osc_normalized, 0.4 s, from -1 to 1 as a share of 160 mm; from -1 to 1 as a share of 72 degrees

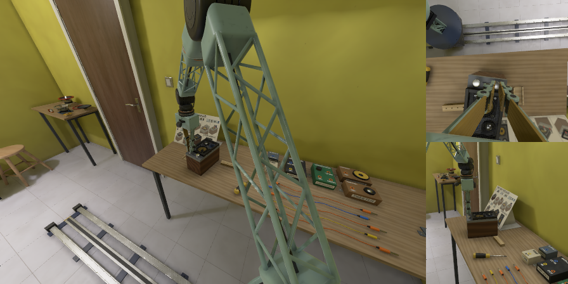R 826 4 183, 0 0 -100, 87 49 0, 12. Base. Head -24 32. Camera 62 174 721, 77 -34 -54, -40 -92 0

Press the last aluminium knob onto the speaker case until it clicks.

[0.001, 0.000, 0.392, 0.000, -0.003, 0.000, 0.41, 0.000, 0.000, 0.000, 0.000, 0.000]
